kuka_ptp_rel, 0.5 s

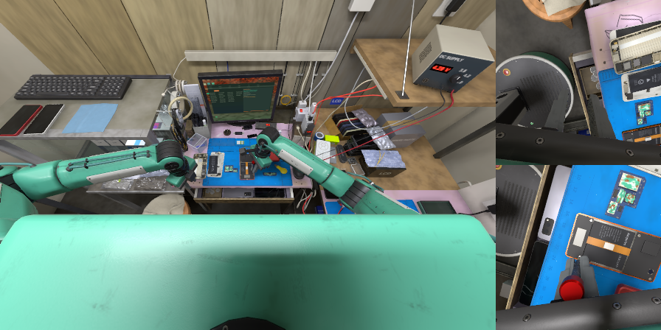R joints 35 20 -57 92 -127 90 116, 497 -30 64, -14 23 -96, 88 48 -2, 6. L joints 51 57 -82 127 58 -83 -44, 395 237 137, 0 1 -100, 91 -42 0, 27. Torso joints 741. Base. Head 0 60. Camera 121 1 765, 50 0 -87, 0 -100 0

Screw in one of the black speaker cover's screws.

R: PTP_REL {A1 11.43, A2 -4.15, A3 -13.79, A4 -8.93, A5 7.45, A6 6.61, A7 -56.31}
R: GRIP(0.0)
L: PTP_REL {A1 -0.16, A2 -0.04, A3 -0.10, A4 -0.03, A5 -0.27, A6 0.12, A7 0.08}
SET_torso({t1 1.8})
